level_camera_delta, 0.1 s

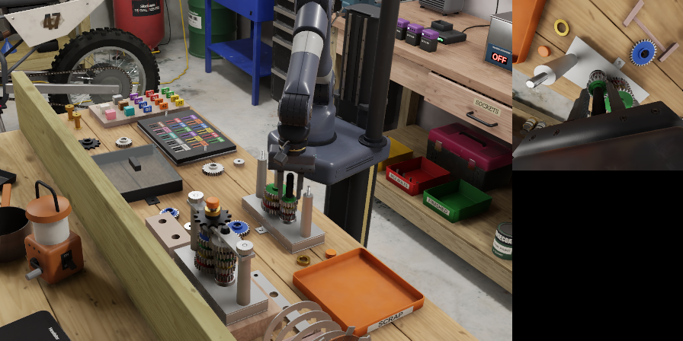R 107 845 1405, 0 100 1, -100 0 9, 34. Base. Camera 959, 1 49 87, 100 -3 0

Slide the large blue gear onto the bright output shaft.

R500463500500500500500 B500500500
